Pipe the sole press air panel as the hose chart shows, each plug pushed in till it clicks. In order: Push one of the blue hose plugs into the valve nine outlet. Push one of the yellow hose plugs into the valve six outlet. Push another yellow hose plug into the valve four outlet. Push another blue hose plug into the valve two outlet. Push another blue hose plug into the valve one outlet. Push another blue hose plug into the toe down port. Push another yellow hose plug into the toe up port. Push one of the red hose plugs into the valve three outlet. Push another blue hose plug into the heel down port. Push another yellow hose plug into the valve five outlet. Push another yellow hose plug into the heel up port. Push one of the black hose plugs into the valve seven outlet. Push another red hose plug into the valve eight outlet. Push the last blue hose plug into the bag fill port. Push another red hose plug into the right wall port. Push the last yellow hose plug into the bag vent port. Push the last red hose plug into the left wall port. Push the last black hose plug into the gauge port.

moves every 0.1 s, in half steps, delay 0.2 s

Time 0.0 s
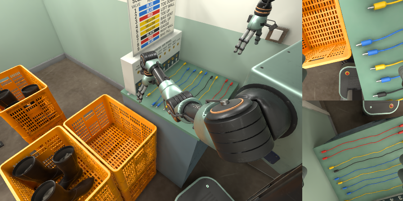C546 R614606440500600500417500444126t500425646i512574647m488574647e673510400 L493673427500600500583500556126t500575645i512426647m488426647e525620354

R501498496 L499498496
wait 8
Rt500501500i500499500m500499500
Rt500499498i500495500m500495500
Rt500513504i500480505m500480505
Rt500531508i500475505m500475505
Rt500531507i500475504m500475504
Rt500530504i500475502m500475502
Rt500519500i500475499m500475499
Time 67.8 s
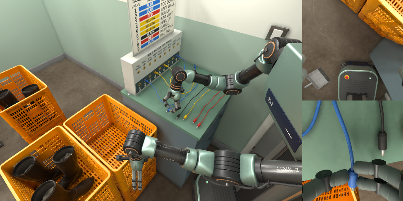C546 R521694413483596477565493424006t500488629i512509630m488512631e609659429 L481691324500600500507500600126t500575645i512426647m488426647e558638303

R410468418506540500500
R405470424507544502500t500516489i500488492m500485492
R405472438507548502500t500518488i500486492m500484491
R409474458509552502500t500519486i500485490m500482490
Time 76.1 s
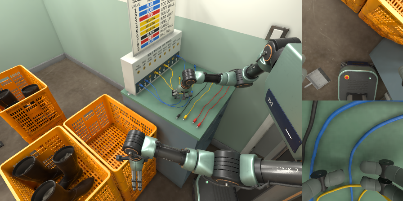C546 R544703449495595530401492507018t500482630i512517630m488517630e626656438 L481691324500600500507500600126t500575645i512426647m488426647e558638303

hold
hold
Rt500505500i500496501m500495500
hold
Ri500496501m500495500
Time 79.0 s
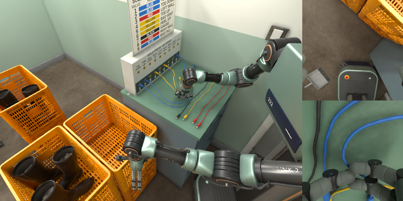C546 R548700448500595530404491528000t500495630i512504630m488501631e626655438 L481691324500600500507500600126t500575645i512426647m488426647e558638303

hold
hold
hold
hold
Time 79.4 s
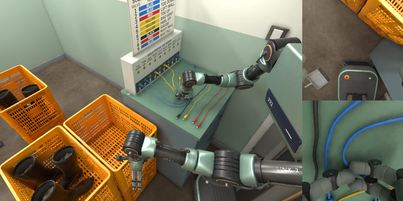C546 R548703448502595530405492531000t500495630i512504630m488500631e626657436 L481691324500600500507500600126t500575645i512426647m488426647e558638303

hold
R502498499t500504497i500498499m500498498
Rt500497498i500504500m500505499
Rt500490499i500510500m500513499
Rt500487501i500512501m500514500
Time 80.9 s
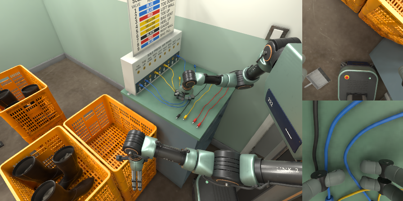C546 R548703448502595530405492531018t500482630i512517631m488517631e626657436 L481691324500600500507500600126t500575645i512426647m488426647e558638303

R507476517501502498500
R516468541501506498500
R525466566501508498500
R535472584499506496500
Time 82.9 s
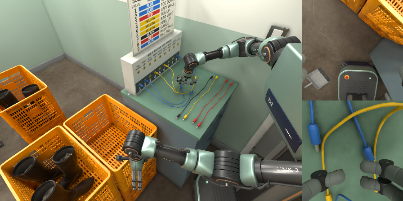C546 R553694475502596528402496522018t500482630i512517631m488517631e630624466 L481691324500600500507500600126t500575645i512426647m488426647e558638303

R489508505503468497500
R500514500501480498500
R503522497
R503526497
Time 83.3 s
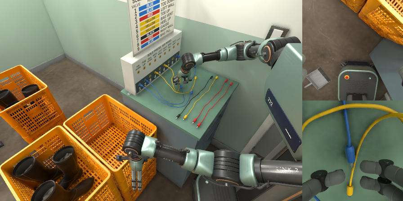C546 R547696478495596529400497493018t500482630i512517631m488517631e628628464 L481691324500600500507500600126t500575645i512426647m488426647e558638303

R501522498
R502512499
R506504500
R515500500
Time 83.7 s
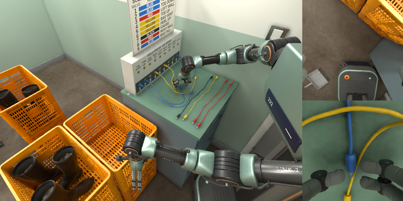C546 R547701478495596528401498489018t500482630i512517631m488517631e629633461 L481691324500600500507500600126t500575645i512426647m488426647e558638303

R523496500
R530496502
R532496501
R530498502
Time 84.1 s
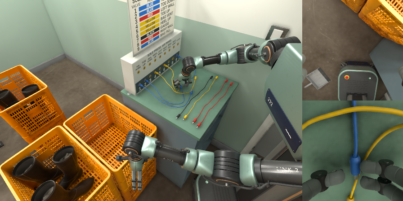C546 R549702478495596529401498489018t500482630i512517631m488517631e630630462 L481691324500600500507500600126t500575645i512426647m488426647e558638303

R525498499
R516492499
R506482498
R498470492501506504500
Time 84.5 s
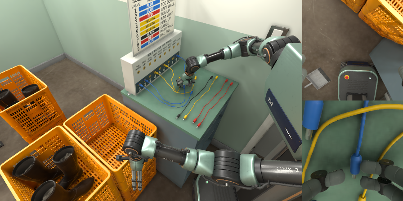C546 R554702479495596529401498489018t500482630i512517631m488517631e633621467 L481691324500600500507500600126t500575645i512426647m488426647e558638303

R495458483500516513500
R496462478500518513500
R499478484498512507500
hold
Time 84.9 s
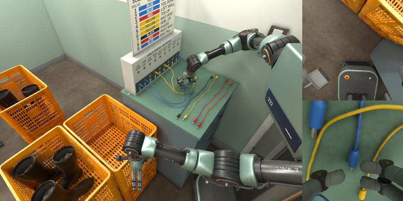C546 R554697478493595529400494494018t500482630i512517631m488517631e631610472 L481691324500600500507500600126t500575645i512426647m488426647e558638303

hold
hold
hold
hold
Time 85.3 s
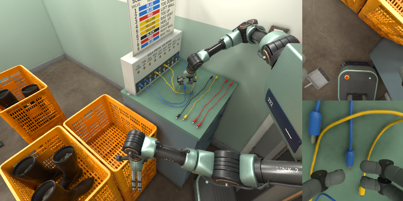C546 R553695476491595529400491499018t500482630i512517631m488517631e628603473 L481691324500600500507500600126t500575645i512426647m488426647e558638303

R506496498
hold
hold
hold
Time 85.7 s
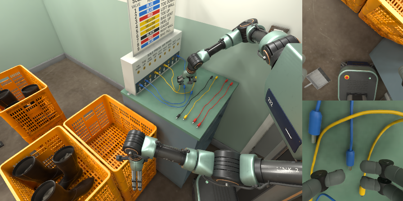C546 R554695476491595529400491499018t500482630i512517631m488517631e628602474 L481691324500600500507500600126t500575645i512426647m488426647e558638303

R503502503503504497500
R500510500502510493500
R498520492499512490500
R497522490499510490500
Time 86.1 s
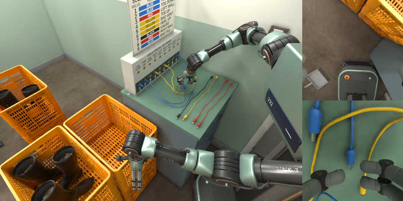C546 R554696476493595530400493501018t500482630i512517631m488517631e629605473 L481691324500600500507500600126t500575645i512426647m488426647e558638303

R500526492
R503528495
R504524499
R502514499
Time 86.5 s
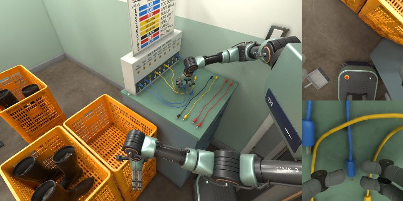C546 R553701475500596529400498507018t500482630i512517631m488517631e631629463 L481691324500600500507500600126t500575645i512426647m488426647e558638303

hold
hold
hold
hold
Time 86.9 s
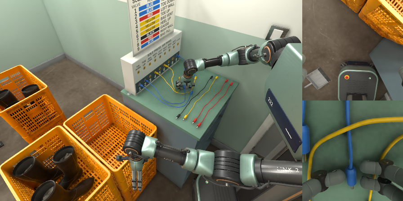C546 R553704475500596529400498507017t500482630i512517631m488517631e631633461 L481691324500600500507500600126t500575645i512426647m488426647e558638303

hold
R501500498
hold
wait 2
Rt500506500i500496501m500494500
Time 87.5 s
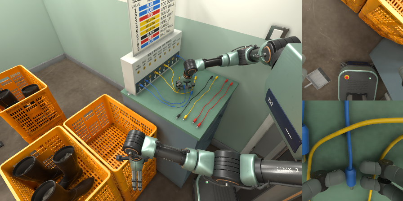C546 R553704475500596529400498507017t500482630i512516630m488517631e631633460 L481691324500600500507500600126t500575645i512426647m488426647e558638303

hold
Rt500506500i500496501
Rt500504500i500495500m500494499
Rt500498500i500495500m500499499
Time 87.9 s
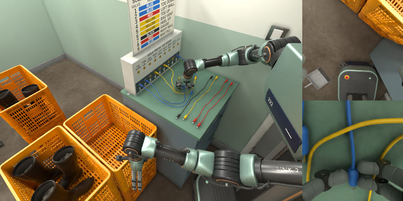C546 R553704475500596529400498507009t500487630i512513630m488512631e631633460 L481691324500600500507500600126t500575645i512426647m488426647e558638303

Rt500504497i500496498m500494497
Rt500513491i500490494m500488493
Rt500519486i500486491m500483490
R504494499t500520486
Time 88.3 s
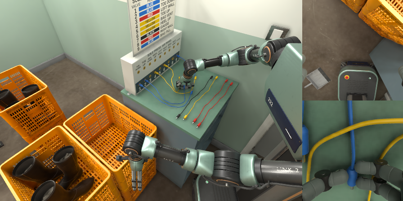C546 R553704475500596529400498507007t500486630i512511630m488511631e631633460 L481691324500600500507500600126t500575645i512426647m488426647e558638303

R503480497t500519486
R500466494t500516489i500488493m500485492
R497458490500496500500t500515490i500489494m500486492
R485452484501490502500
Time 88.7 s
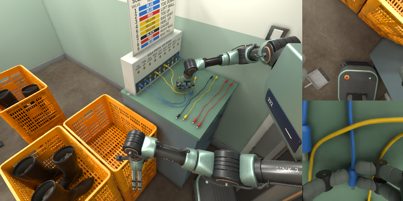C546 R553702475500596529400498507006t500487630i512510630m488512631e631632461 L481691324500600500507500600126t500575645i512426647m488426647e558638303

R458432471499478504500
R432416459498466507500
R416416456496460509500
R411426457496458509500
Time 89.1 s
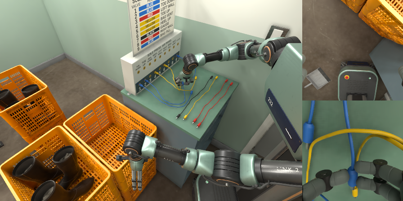C546 R547691471495596529400496496006t500487630i512510631m488512631e629627465 L481691324500600500507500600126t500575645i512426647m488426647e558638303

R402432458498458509500
R397436459498456509500
R393440462498456509500t500516489i500488492m500485491
R392444467498454509500t500515490i500489493m500485492
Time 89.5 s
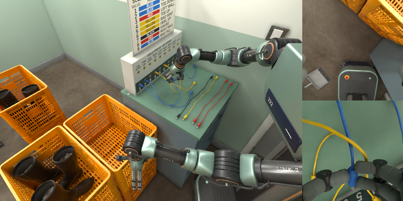C546 R527676462481596523406490467006t500487630i512510631m488512631e618636459 L481691324500600500507500600126t500575645i512426647m488426647e558638303

R389448468496454509500t500516489i500488492
R387454477496454509500
R388462487496452509500
R403474497498458507500t500518487i500486491m500483490
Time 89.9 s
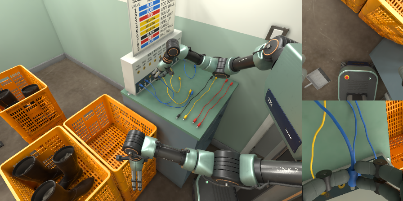C546 R504666455470595512422483440006t500487630i512510631m488512632e597644447 L481691324500600500507500600126t500575645i512426647m488426647e558638303

R438488503499474504500t500519486i500485491m500482489
R473498506501488504500t500520485i500484490m500481488
R493498506i500485490
Rt500516489i500487492m500484491
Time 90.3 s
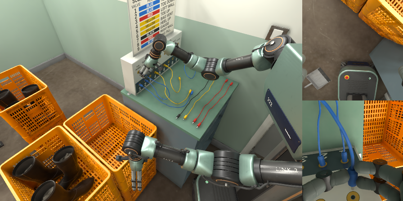C546 R486662455465594502440480423006t500487630i512510631m488512632e579639439 L481692324500600500507500600126t500575645i512426647m488426647e558638303

Rt500515490i500488493m500485492
hold
hold
hold
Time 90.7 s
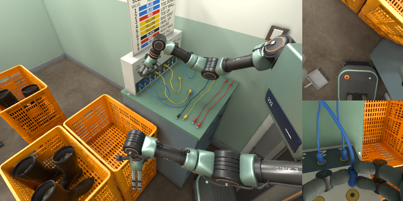C546 R486662456464593502441479422006t500487630i512510631m488511632e578639439 L481691324500600500507500600126t500575645i512426647m488426647e558639303

R503498497
R500496500
R492492509497500497500
R486490515496500495500
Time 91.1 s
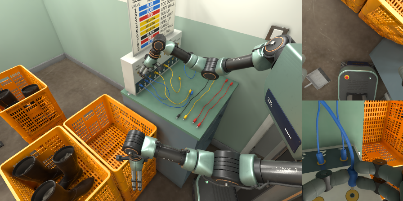C546 R486662456464593503441479422006t500487630i512510631m488511632e579639439 L481691324500600500507500600126t500575645i512426647m488426647e558638303

R485494513497500497500
R492502507
R495502504
R495502504
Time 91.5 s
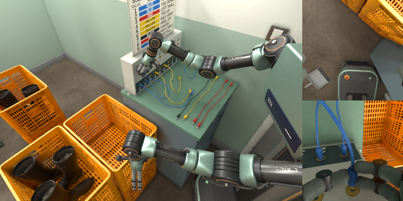C546 R483662458467594500440479423006t500487630i512510631m488511632e575635438 L481691324500600500507500600126t500575645i512426647m488426647e558638303

R493500506
R492498507
R490496509t500516489i500488492m500484491
R487498512t500518487i500486491m500483490
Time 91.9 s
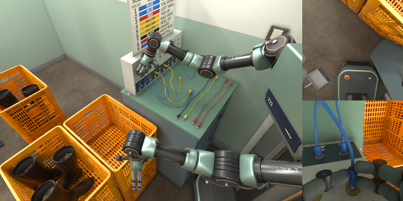C546 R481662460466594500440479423006t500487630i512510631m488511632e573634438 L481691324500600500507500600126t500575645i512426647m488426647e558639303

R485498513t500520486i500485490m500481489
R485498513t500520485i500484489m500480488
R484496515
R484496515
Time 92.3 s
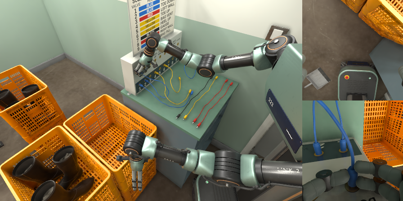C546 R480662461467594500440479423006t500487630i512510631m488511632e571632437 L482691324500600500507500600126t500575645i512426647m488426647e558638303

R488498510
hold
hold
hold
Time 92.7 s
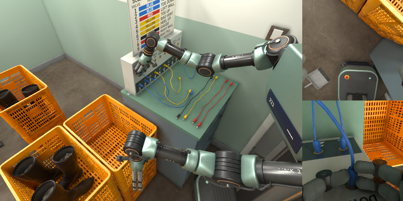C546 R479662461467594500440479423006t500487630i512510631m488511632e569631437 L482691323500600500507500600126t500575645i512426647m488426647e558638303

hold
R493498506
R500498500t500514490i500490493m500487492
R505498496t500496500i500507501m500505500
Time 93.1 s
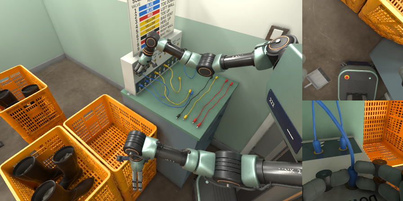C546 R479662461467594500440479423006t500487630i512510631m488511632e569631437 L482691323500600500507500600126t500575645i512426647m488426647e558638303

R512496490t500479504i500523504m500519503
R518486489t500475505i500525505m500521504
R523476487t500477504i500522504m500522504
R524470489500506500500t500490501i500510501m500512501
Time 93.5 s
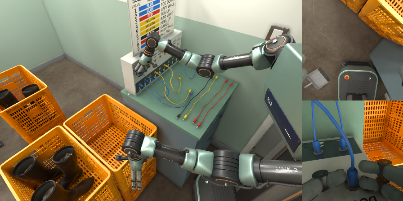C546 R479662461466594500440479423026t500478632i512521634m488520633e571633437 L481692324500600500507500600126t500575645i512426647m488426647e558638303

R525474486499516498500
R539482484501530498500m500502500
R559492481501546498500
R578508483501554498500t500501500
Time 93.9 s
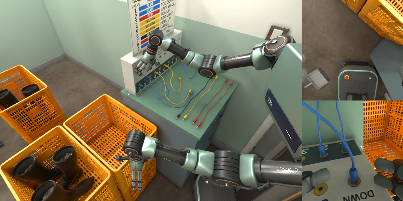C546 R484657459467594503434479427056t500462634i512536636m488536636e574634439 L481691324500600500507500600126t500575645i512426647m488426647e558639303

R590520486501560498500
R597534490501560498500
R598542492501560498500
R603552495501560498500
